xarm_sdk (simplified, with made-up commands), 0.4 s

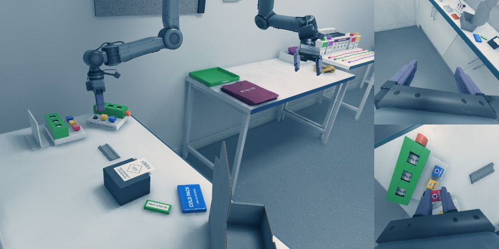R 256 -563 1025, 21 8 -98, 96 16 22, 25. L 347 367 1219, 73 -28 -63, -28 -95 10, 94. Base. Camera 1454 -532 1613, -83 26 -49, 25 96 8
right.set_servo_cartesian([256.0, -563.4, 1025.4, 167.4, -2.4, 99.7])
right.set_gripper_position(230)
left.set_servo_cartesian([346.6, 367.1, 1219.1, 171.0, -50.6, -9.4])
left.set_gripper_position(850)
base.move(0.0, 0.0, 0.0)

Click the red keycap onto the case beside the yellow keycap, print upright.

right.set_servo_cartesian([240.2, -580.2, 1027.3, 173.3, -17.1, 75.1])
right.set_gripper_position(4)
left.set_servo_cartesian([346.6, 367.2, 1219.0, 171.0, -50.6, -9.4])
